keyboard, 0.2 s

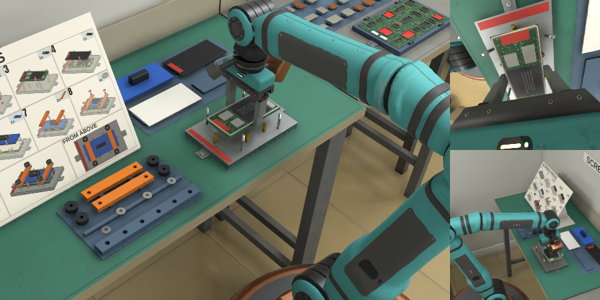R 101 926 1120, 0 100 0, -68 0 73, 75. Camera 984, 4 68 73, 100 -6 0

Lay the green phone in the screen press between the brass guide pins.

> f3 x4
